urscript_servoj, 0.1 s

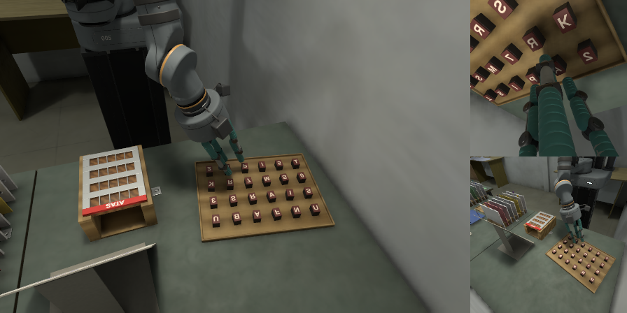R joints 13 -35 49 114 66 25 -48, 540 209 42, 3 39 -92, -10 -91 -39, 38. Torso joints 764. Camera 1000 28 562, -65 27 -71, 34 94 5
servoj([0.2277, -0.6091, 0.8475, 1.9859, 1.1501, 0.4409, -0.8341])
rq_move(179)
set_torso([0.764])

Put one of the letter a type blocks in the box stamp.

servoj([0.2520, -0.6421, 0.8715, 1.9776, 1.2084, 0.4304, -0.8806])
